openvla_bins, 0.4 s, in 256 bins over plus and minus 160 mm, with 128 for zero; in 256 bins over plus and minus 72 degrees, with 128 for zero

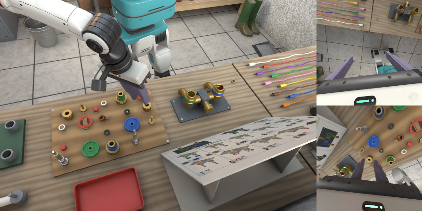R -58 -25 598, 21 46 86, -85 -35 39, 35. L 306 -468 638, -6 56 83, -82 44 -36, 128. Base. Camera 1429, 6 -56 -83

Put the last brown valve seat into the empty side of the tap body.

58 147 125 133 148 147 70 128 128 128 128 128 128 255 128 128 128
